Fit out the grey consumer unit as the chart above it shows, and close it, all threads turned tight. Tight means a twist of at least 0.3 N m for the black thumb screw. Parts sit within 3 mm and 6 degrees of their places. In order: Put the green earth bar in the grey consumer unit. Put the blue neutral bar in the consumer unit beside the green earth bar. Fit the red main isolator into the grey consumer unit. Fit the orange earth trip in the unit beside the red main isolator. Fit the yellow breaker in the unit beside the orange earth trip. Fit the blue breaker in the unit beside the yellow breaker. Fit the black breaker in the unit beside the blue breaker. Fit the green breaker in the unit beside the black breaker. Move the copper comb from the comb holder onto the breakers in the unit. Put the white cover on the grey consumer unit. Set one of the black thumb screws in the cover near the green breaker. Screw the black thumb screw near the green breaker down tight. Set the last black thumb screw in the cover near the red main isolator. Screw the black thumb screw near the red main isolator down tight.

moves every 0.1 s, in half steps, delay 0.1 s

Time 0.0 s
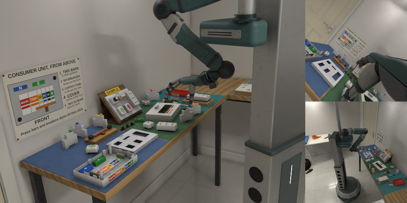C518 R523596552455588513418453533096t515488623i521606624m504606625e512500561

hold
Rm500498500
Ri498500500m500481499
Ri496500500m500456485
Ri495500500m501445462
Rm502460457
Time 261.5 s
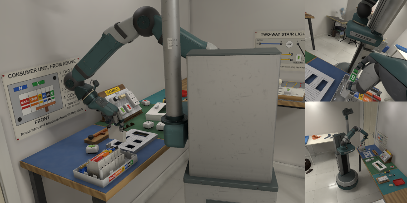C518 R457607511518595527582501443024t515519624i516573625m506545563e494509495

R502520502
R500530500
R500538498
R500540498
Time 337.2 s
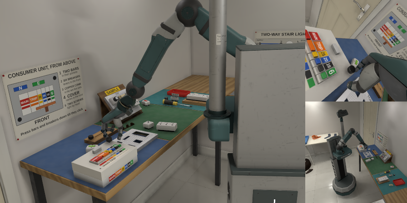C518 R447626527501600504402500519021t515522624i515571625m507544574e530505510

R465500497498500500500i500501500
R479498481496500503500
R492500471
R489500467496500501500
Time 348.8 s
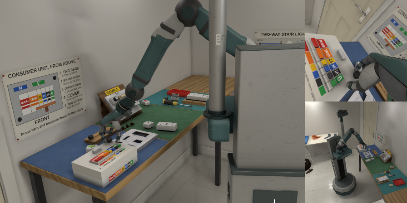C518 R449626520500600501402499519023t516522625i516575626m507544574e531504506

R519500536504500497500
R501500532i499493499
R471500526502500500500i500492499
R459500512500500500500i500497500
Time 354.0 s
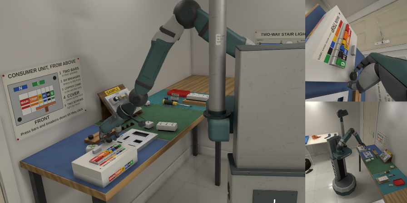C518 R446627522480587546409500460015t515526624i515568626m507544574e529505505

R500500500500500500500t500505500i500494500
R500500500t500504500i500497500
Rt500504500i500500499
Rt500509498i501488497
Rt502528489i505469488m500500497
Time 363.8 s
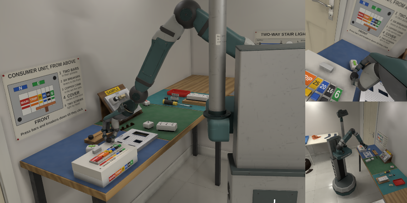C518 R446626522478594473422500562005t508534622i517564625m506545563e530505509

R503500508498504502500
hold
hold
Rt518537481i506461479
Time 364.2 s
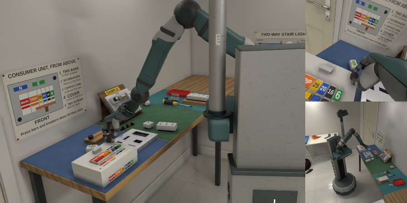C518 R446626522477593473422500563005t508534622i517564625m506545563e530505510

Rt507513496i501486496
Rt500499500i500501500
Rt501497500i500503500
Rt501496500i500505500
Rt504486501i499512500m500499505
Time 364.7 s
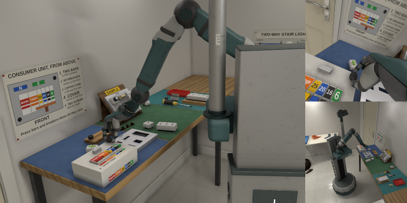C518 R446626523477593472423500564011t508530623i517567626m506545563e530505510

Rt506486501i498510500m500498507
Rt505492501i498504500m500498507
Ri499499500m500500506
Rt501501501m500501504
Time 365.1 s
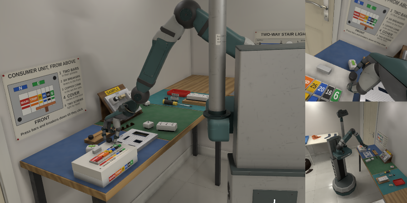C518 R446626523477593472423500564026t514518624i516575626m506543571e530505510

Rt501501501m500501503
Rt501501500
hold
R500498500t501501500i500498500
R500490500t501507499i500493499m500500499
R500480500t501500500i500498500m499500500
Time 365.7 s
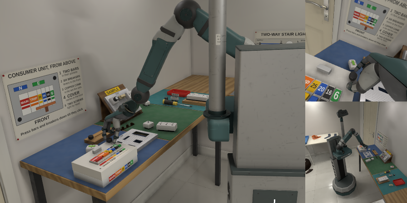C518 R446626523477593472423500564023t515520624i516574626m506544574e531505510

R497470505502498498500t501509498i501491498m500500499
R488470512504496497500t500498500i500502500m500500501
R465486535511490494500i499503500
R442510559519484489500t499496501
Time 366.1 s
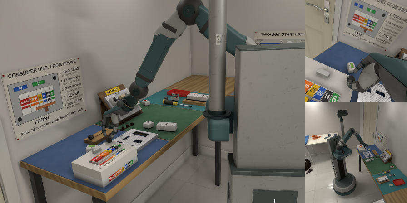C518 R444620525479594474422499562017t516524623i516569625m506543574e532504511

R423530582524478486500
R415540597526474484500
R420542602526472484500
R429538599524474486500
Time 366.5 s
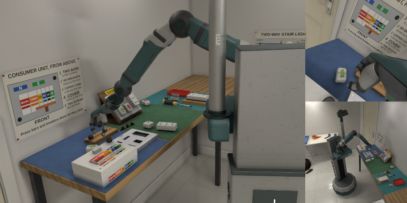C518 R427627544493599489412499547021t515521624i515572625m506544574e522522519

R447530580519480491500
R466520555513486494500
R482510529
hold
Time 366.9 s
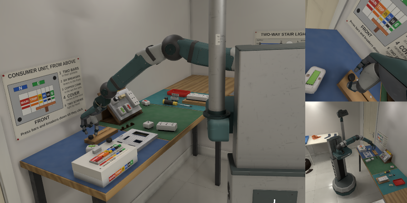C518 R418633558501600500406501535021t515521624i515572625m506544574e518537523

hold
hold
hold
R502510502
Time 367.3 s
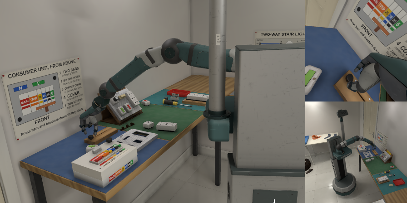C518 R417633559501600501406500535021t515521624i515572625m506544574e517538524

R502518502
R502522500
R502518500t500505500i500496500
R502512500
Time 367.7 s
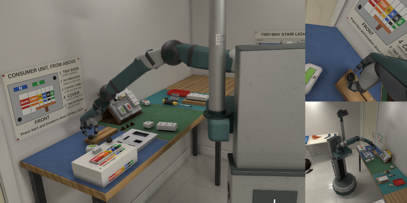C518 R417636559500600501406500535021t515521624i515572625m506544574e517540524

Rt500505500i500496500
Rt500504500i500496500
R500498500t500504500i500496500
Rt500504500i500496500
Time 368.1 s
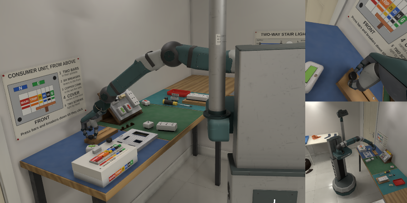C518 R417638559500600501406500535013t515528624i515567625m506544574e517541524

Rt500504500i500496500
Rt500503499i500497499
Rt501510497i502490497m500500497
Rt502517494i503483494
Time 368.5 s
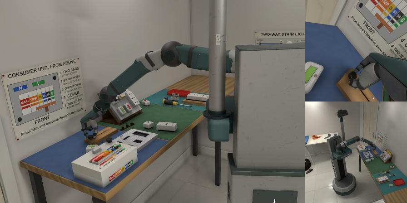C518 R417638559500600501406500535010t515529625i515565626m506544574e517541524

Rt502518494i503482494m500500497
Rt501518494i502482494m500500497
Rm500500497
Rm500500497
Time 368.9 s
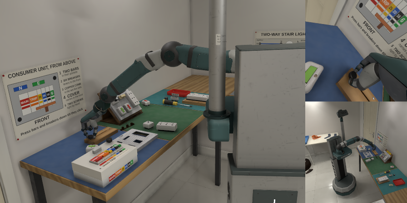C518 R417638559500600501406500535008t515531624i516564625m506544571e517541524

Rt502518494m500500497
R500496500
R500474500m500500497
R502446498
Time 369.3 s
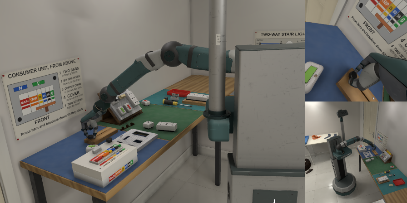C518 R417637559501600501406500535008t515531624i515564625m506544567e517540524

R509418491500498500500m500500497
R521404477
R544418451500494500500
R564446428500492500500m500501499
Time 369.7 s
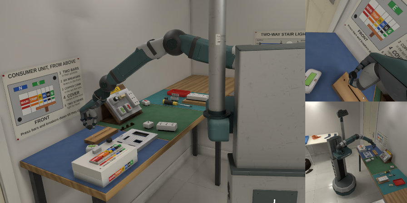C518 R420620556500600501406499534008t515531624i515564625m507544564e523522520

R585474413500490498500
R596492407500490498500
R598500409500490498500
R591502418500492498500
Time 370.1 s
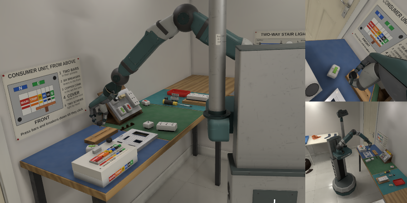C518 R436615540500600502404499528008t515531624i515564625m507545563e530506514

R570502439500494498500
R547502459500496498500
R523502478
R509502491
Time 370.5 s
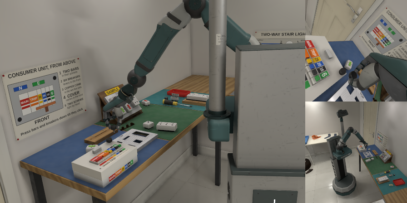C518 R453615527499600502403499523008t515531624i515564625m507545563e539496508

R502502498500500498500
hold
B500500501
B497500510
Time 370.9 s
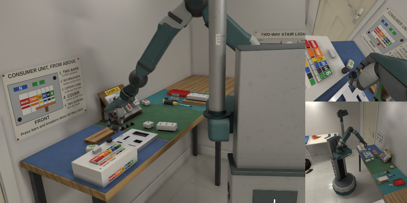C518 R453615526500600502403500523008t515531624i515564625m507545563e539496508

B492500526
R499498496 B487499544
R499498494 B483499557
B481499562
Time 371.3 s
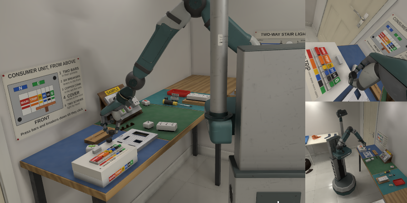C518 R450615513500600502401500515008t515531624i515564625m507545563e536496501

R500500500 B481499561
B484499554
B488499541
B493500524
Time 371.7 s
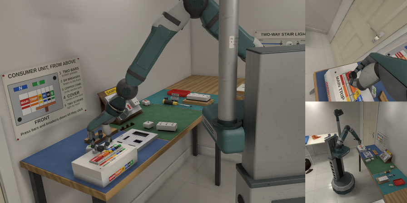C518 R445615475500600502400500496008t515531624i515564625m507545563e532496480

R503500504
R501500504
hold
hold
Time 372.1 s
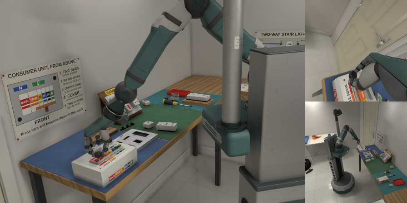C518 R445615471500600502400500493008t515531624i515564625m507545563e532496478

hold
R504502499
R506506497
R504516497
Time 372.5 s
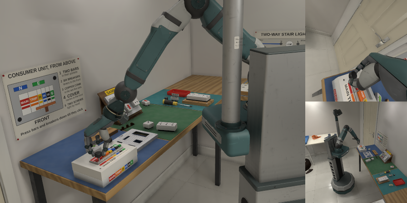C518 R446615471500600502400500493008t515531624i515564625m507545563e532496478

R502524498500500500500
R500526500
R500522500
R502518500
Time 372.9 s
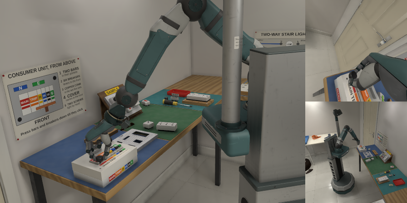C518 R446619471500600502400500493008t515531624i515564625m507545563e530498478

R500514500
R500510500
R500508500
R502506500t501517494
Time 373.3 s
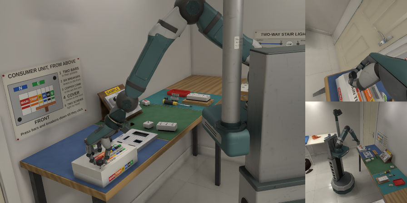C518 R446623470500600502400500493008t515531624i515564625m507545563e528500478

R502506500
hold
hold
R503504504
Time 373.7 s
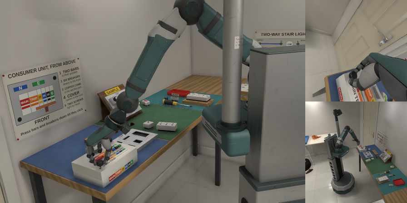C518 R446623470500600502400500493008t515531624i515564625m507545563e528501478

R503502506
hold
R500502502
R498502500
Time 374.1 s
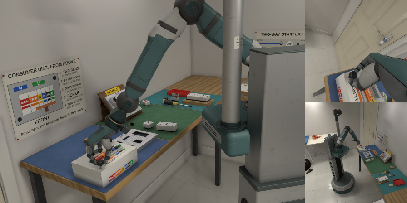C518 R446623471500600502400500493008t515531623i515564625m507545563e528501478

R496502499
hold
R497502496
R499502496
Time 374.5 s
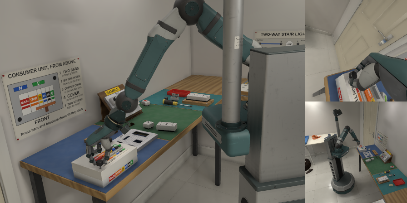C518 R445623471500600502400500493008t515531624i515564625m507545563e528501478

R501502496
R506502497500498500500
R506502497
R506502499500500500500
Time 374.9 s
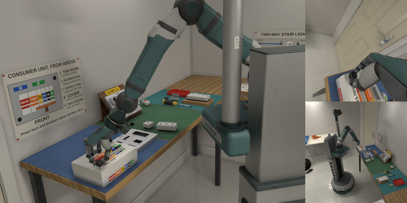C518 R446623470500600502400500492008t515531623i515564625m507545563e528501478

R506502501
R505502503
R501502504
R498502502
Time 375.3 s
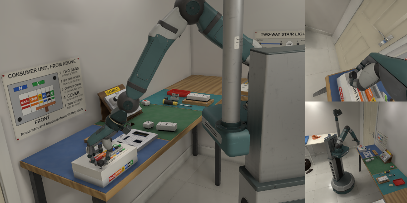C518 R447623470500600502400500493008t515531623i515564625m507545563e528500478

R496504501
hold
R498506500
hold
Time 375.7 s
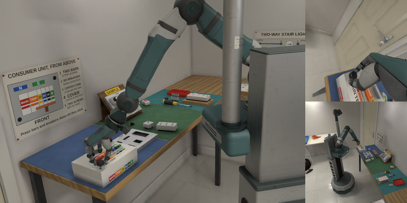C518 R446623470499600502400500493008t515531623i515564625m507545563e528501478

hold
R503504504
R505502507500502500500
R501502506
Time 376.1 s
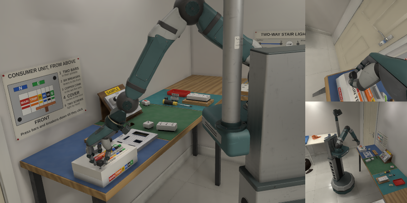C518 R446623471499600502400500493008t515531623i515564625m507545563e528500478

R497502505
R494502501
R494502499
R497502494
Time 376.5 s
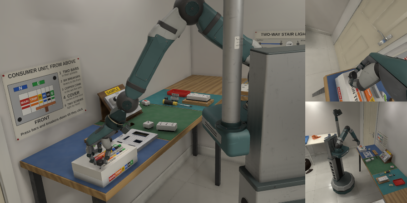C518 R445623471499600502400500494008t515531623i515564625m507545563e528501478

R497500492500498500500
R501498494
R503498493
R505498495
